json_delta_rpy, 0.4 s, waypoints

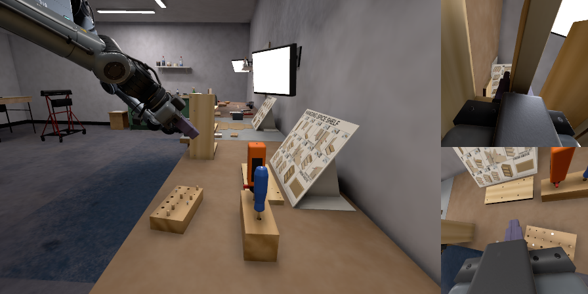R 513 -255 1088, 68 22 -70, 1 -96 -29, 0. L 608 281 994, 97 -23 0, 1 2 100, 22. Base. Camera 487 -873 1227, 16 95 -28, 99 -17 2

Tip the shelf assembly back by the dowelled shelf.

{"right": {"position": {"x": -0.2, "y": -0.1, "z": 0.0}}, "left": {"position": {"x": -10.0, "y": -44.1, "z": 33.2}, "rotation": {"roll": 16.6, "pitch": -3.4, "yaw": -0.7}, "grip": 0.00}, "base": {"forward": 0.2, "left": 0.0, "turn_left": 0.0}}
